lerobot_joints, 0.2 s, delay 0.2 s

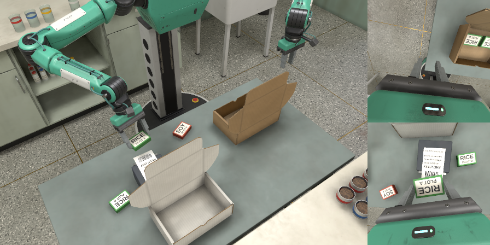R joints 48 81 -56 111 73 -60 20, 563 -470 144, 43 8 -90, 18 -98 0, 74. L joints 86 48 -89 103 87 -89 55, 588 238 184, 1 0 -100, -1 -100 0, 35. Torso joints 677. Base. Camera 1301 -702 1048, -58 34 -74, 54 84 -5
{"right_j1.pos": 47.7, "right_j2.pos": 80.9, "right_j3.pos": -56.2, "right_j4.pos": 110.5, "right_j5.pos": 72.7, "right_j6.pos": -60.2, "right_j7.pos": 20.4, "right_grip.pos": 67, "left_j1.pos": 86.4, "left_j2.pos": 47.5, "left_j3.pos": -88.5, "left_j4.pos": 102.5, "left_j5.pos": 87.0, "left_j6.pos": -88.8, "left_j7.pos": 54.6, "left_grip.pos": 32, "t1.pos": 677.1, "forward.pos": 0.0, "left.pos": 0.0, "turn_left.pos": 0.0}

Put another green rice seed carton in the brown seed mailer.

{"right_j1.pos": 49.7, "right_j2.pos": 72.4, "right_j3.pos": -55.7, "right_j4.pos": 119.6, "right_j5.pos": 63.2, "right_j6.pos": -70.4, "right_j7.pos": 36.8, "right_grip.pos": 65, "left_j1.pos": 86.3, "left_j2.pos": 47.5, "left_j3.pos": -88.5, "left_j4.pos": 102.6, "left_j5.pos": 87.0, "left_j6.pos": -88.8, "left_j7.pos": 54.6, "left_grip.pos": 32, "t1.pos": 677.1, "forward.pos": 0.0, "left.pos": 0.0, "turn_left.pos": 0.0}
